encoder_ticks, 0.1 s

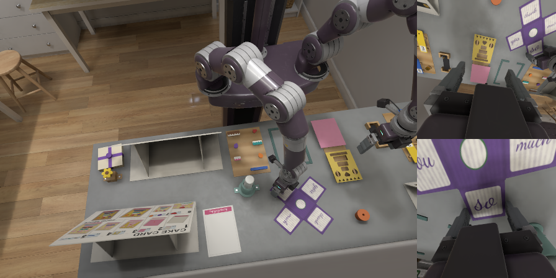R joints -32 57 28 75 1 18 -6, 414 32 12, 0 1 -100, 60 -80 0, 82. L joints 19 20 10 113 0 37 -19, 399 306 268, 0 0 -100, 0 -100 0, 94. Torso joints 815. Base. Camera 668 -259 1005, -47 2 -88, 14 99 -5
1687,2699,2372,2907,2060,2257,1982,82,2263,2281,2158,3329,2047,2472,1833,94,815,0,0,2048

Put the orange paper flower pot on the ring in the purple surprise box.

1694,2694,2378,2914,2061,2250,1932,77,2263,2281,2158,3329,2047,2472,1834,94,815,0,0,2048
